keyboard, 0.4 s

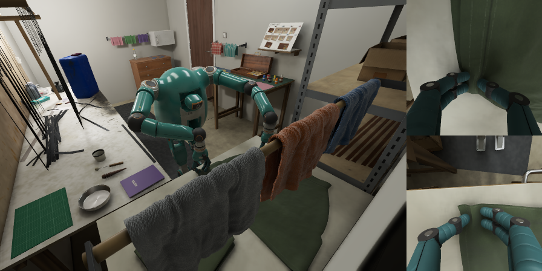R -48 717 748, -1 100 -1, 81 1 58, 18, tips 0 -16 142, 12 18 145, -12 19 144. L 346 717 890, 1 100 1, -81 1 -58, 13, tips 0 14 142, 12 -16 144, -12 -17 144. Base. Camera 1554, -3 54 84, 100 5 0

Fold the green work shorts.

R> d3 w2 x1 thumb 0 2 0 index 0 -2 0 middle 0 -2 0 L> a3 s2 z9 thumb 0 6 2 index 0 -5 3 middle 0 -3 2
